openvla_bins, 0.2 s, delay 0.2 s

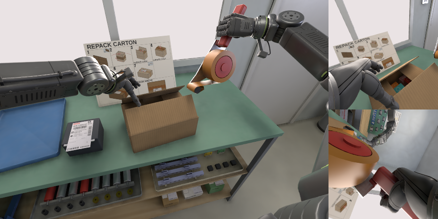R 178 -263 553, -61 -22 76, -79 9 -61, 0, tips 7 31 91, 16 26 84, 5 23 72, -7 21 69, -15 22 66. L -91 -54 546, 48 55 69, 15 72 -68, 81, tips 13 11 103, 18 -89 104, 3 -90 105, -11 -90 102, -24 -88 86. Base. Head -26 41. Camera 1344, 0 -75 -66

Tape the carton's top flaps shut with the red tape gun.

134 128 133 152 131 128 0 128 128 128 128 128 128 128 128 128 128 128 128 128 128 128 128 128 128 128 128 128 255 128 128 128 128 128 128 128 128 128 128 128 128 128 128 128 128 128 128 128 128
